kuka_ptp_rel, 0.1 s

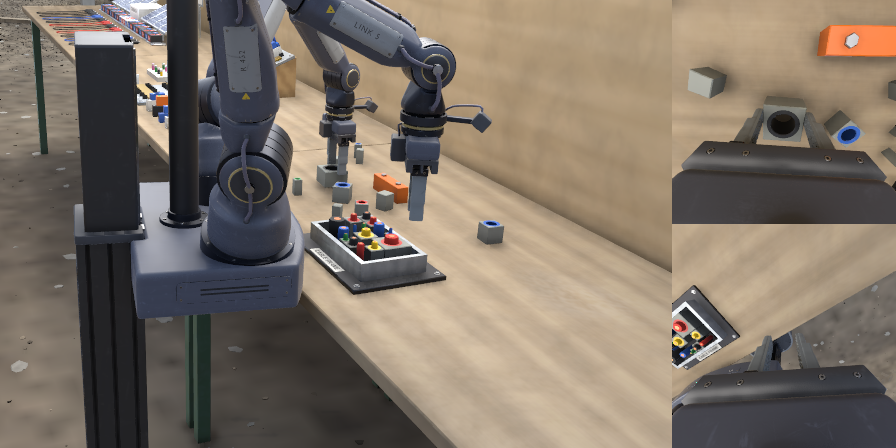R joints 18 -9 4 122 -21 63 13, 290 -321 1083, 0 0 -100, -30 -95 0, 33. L joints 27 32 -15 97 -12 40 -24, 397 476 903, 0 0 -100, 10 -99 0, 58. Torso joints 575. Base. Camera -195 -1515 1534, 27 90 -35, 96 -27 5

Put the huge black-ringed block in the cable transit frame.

L: PTP_REL {A1 -0.70, A2 -1.98, A3 0.21, A4 0.05, A5 -0.49, A6 2.10, A7 -0.73}
L: GRIP(48.5)
